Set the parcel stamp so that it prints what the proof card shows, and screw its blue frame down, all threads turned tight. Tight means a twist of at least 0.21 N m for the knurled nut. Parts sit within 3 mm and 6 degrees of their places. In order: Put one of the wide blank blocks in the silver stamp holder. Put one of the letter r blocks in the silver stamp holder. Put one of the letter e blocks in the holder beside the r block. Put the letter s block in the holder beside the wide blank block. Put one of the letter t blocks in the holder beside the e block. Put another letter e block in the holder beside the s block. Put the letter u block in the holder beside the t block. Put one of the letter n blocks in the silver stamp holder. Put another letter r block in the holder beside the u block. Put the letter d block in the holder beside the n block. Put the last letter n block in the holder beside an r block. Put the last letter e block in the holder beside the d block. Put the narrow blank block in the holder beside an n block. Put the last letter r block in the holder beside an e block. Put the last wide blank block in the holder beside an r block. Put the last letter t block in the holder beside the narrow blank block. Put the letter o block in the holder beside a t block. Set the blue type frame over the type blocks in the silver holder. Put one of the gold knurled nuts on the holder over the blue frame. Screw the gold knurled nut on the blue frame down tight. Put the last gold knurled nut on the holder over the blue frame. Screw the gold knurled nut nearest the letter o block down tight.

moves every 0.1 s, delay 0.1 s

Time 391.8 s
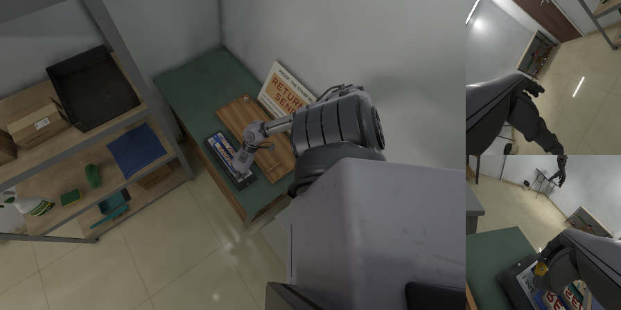C566 R513723328497600495451495413025t515523624i522563626m505563626r489540566l473538560e580618342 L465704169497594466596512526096t515512623i526395624m505394625r484394622l460398603e567641165 E417566

R501500501500506500500t501513497i500494497m500495497r500500498l500500498
R501500501500509500500t502523494i499490496m500491495r500500497
R500500501500510500500t503526492i499487495m500487494l500500497
R500500501500508500500r500500497
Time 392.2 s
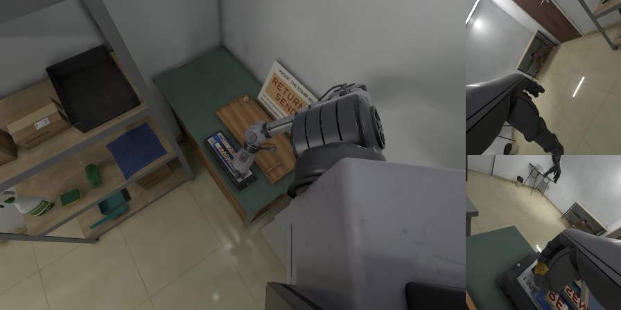C566 R514723328497600495443495418021t514527624i522561625m505563625r489540564l473538558e581617342 L465704169497594466596512526096t515512623i526395624m505394625r484394622l460398603e567641165 E417566

Rt503524492i499486495m500486494r500500497l500500498
Rt504524492l500500498
Rr500500497l500500498
hold
Rr500501497l500501498
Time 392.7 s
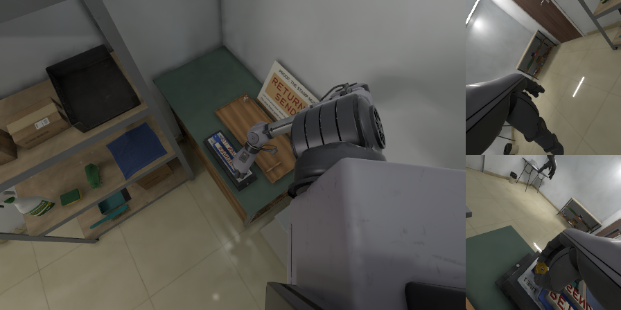C566 R514723328497600495439495421020t514527624i522561625m505563625r489540560l473538555e582617342 L465704168497594466596512526096t515512623i526395624m505394625r484394622l460398603e567641165 E417566

hold
R499500501500503500500
R499500501500510500500r500501498l500501498
R499500502500515500500
R499500502501517500500
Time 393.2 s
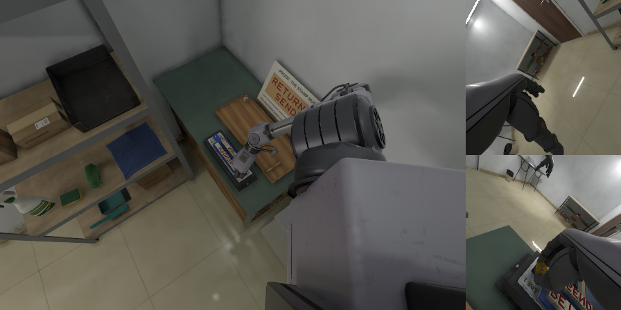C566 R514723328497600496434495425020t514527624i522561625m505563625r488542557l473539553e583616341 L465704169497594466596512526096t515512623i526395624m505394625r484394622l460398603e567641165 E417566

R499500502501516500500
R499500503500515501500
R499500503500515501500
R500499503501514500500
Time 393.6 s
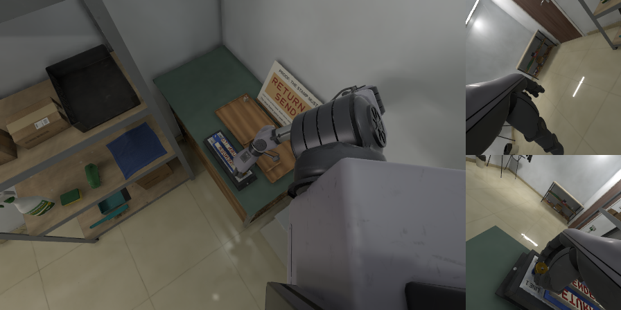C566 R513723328496600496418495442020t514527624i522561625m505563625r488542556l472540552e587615338 L465704168497594466596512526096t515512623i526395624m505394625r484394622l460398603e567641165 E417566

R500499503501514500500
R500500503501514500500
R500500503501512500500
R500500503500511500500t506524492r500501500l500501499
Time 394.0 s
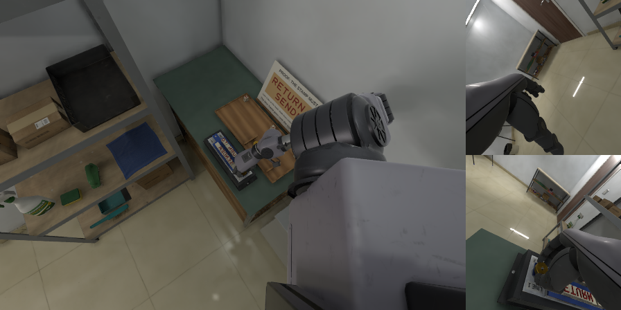C566 R513723328496600498408495460020t513527624i522561625m505563625r488542556l472540552e592617332 L465704168497594466596512526096t515512623i526395624m505394625r484394622l460398603e567641165 E417566

R500500504500509500500
hold
hold
R501500504501501500500t507521493i499489496m500486494
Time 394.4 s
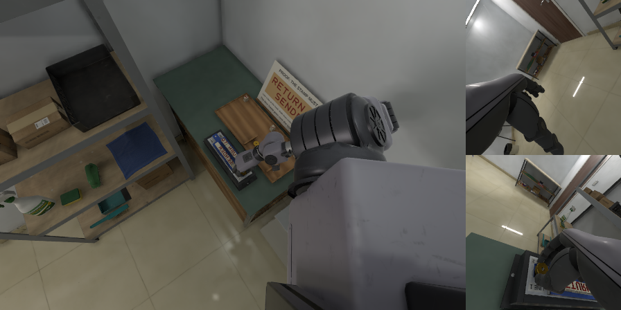C566 R513723328495600497405495471020t512527624i522561625m505564626r488543556l472540551e594618328 L465704168497594466596512526096t515512623i526395624m505394625r484394622l460398603e567641165 E417566

Rt503509498i500495499m500494498
Rt500499500i500501500m500500499
Rm500501500
Rt500499500
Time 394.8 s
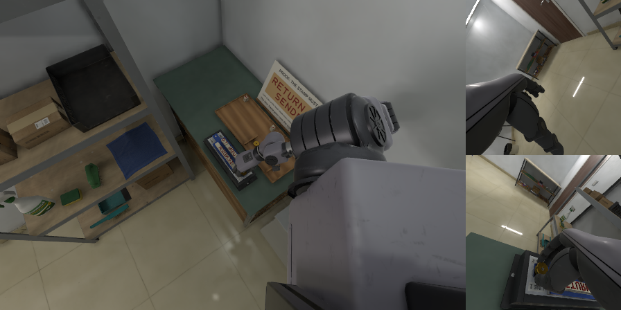C566 R513723328495600498404495471022t512527624i522562625m505565626r488543556l472540551e594618328 L465704168497594466596512526096t515512623i526395624m505394625r484394622l460398603e567641165 E417566

Rt500499500i500499499m500501500
Rt500498500i500500499m500502500
Rt500495500i501506499m500506499r500499502l500499502
R500500501t501496500i501507499r500498506l501498505
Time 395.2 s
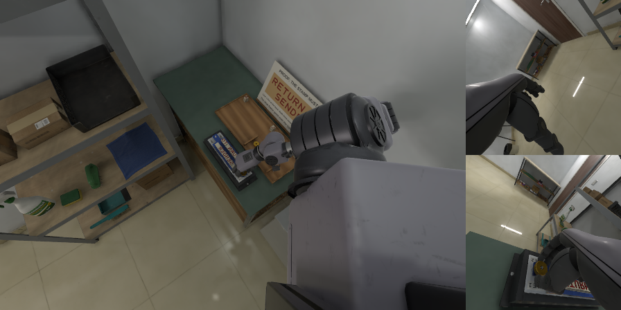C566 R513723328495600498404495471027t512525624i522565625m505567626r488543556l472540551e594618328 L465704169497594466596512526096t515512623i526395624m505394625r484394622l460398603e567641165 E417566

Rt502498501i501507500m500503500r500497507l501497505
R500500500500499500500i500503500r500498507l500498506
R500499499500492500500t502501500i500500501r500499505
R500499499500483500500t501501500l500500503
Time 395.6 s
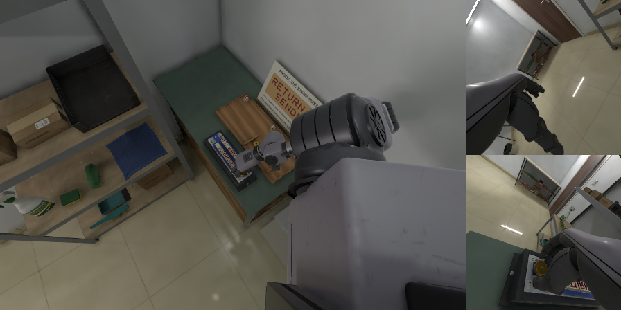C566 R514723328495600498405495470035t514522625i523572625m505571626r489540564l473537557e594618328 L465704168497594466596512526096t515512623i526395624m505394625r484394622l460398603e567641165 E417566

R500499499500472500500
R500499499500464500500i500499500l500500501
R499499500499466500500
R499500500499473500500t500501500i500499500m500498500
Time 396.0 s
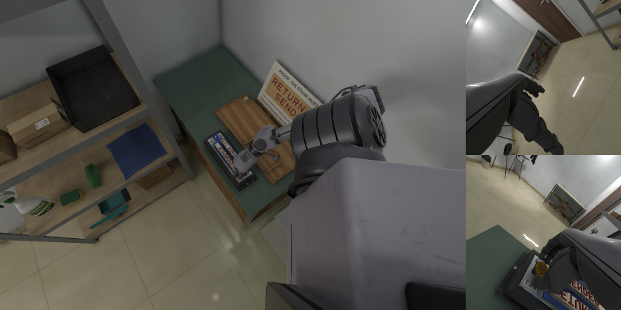C566 R514722328496600497426495433034t515523624i523571625m505571626r489540566l473537559e587615339 L465704169497594466596512526096t515512623i526395624m505394625r484394622l460398603e567641165 E417566

R500501500499483500500t500504500i500496500m500495500
R500501500500493499500t500505500i500495500m500494500
Rt500505500i500495500m500494500
Rt500499500i500495500m500494500
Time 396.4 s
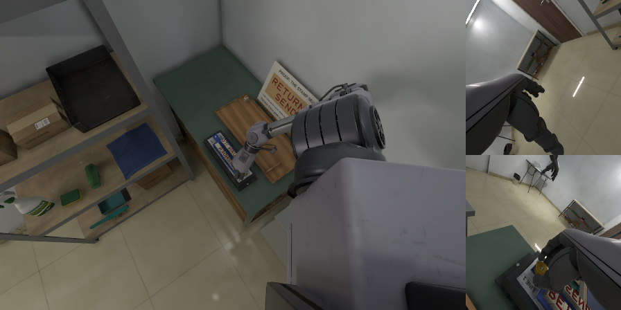C566 R514723328497600496442495419026t515526625i522567625m505566626r489540566l473537559e582617342 L465704169497594466596512526096t515512623i526395624m505394625r484394622l460398603e567641165 E417566

Ri500495500m500494500
Ri500495500m500499499
Ri499495500
R501500501500504500500t501510498i500497499m500495498
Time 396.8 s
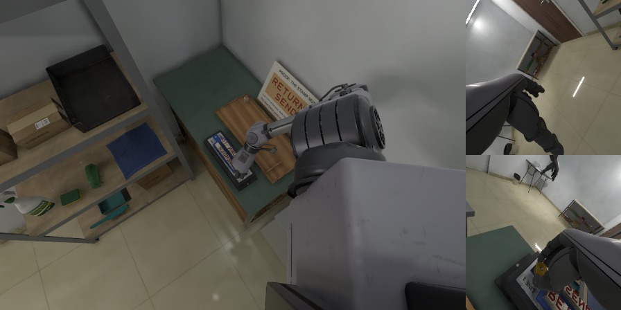C566 R513723328497600496442495419025t515524625i522563626m505563626r489540566l473537559e582617342 L465704169497594466596512526096t515512623i526395624m505394625r484394622l460398603e567641165 E417566

R501500500500509500500t501518495i499493497m500490496r500500497l500500498
R501501501500510500500t502524493i499490496m500487495
R500500501500509500500t502521494r500500497l500500497
R500500501500506500500r500500497
